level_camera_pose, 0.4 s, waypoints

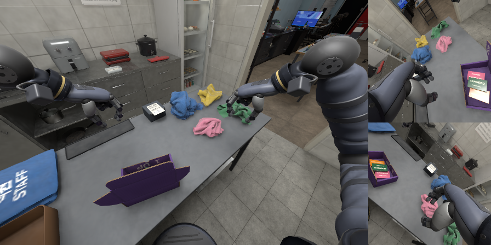R 189 271 313, 0 100 0, -75 0 66, 41, tips 15 19 124, 23 75 125, 6 75 125, -10 41 66, -21 39 59. L -241 276 294, 0 100 0, -66 0 -75, 29, tips 15 -24 125, 24 -69 125, 6 -69 126, -10 -41 66, -22 -39 60. Base. Camera 1418, 0 70 72, 100 0 0
R547568328500600500425500566041t500500500i500500500m500500500r500500500l500500500 L440569324500600500434500425029t500500500i500500500m500500500r500500500l500500500 B500500500

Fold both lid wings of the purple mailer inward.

R548568328500600500425500566041t501501500 Li500501500 B448498559
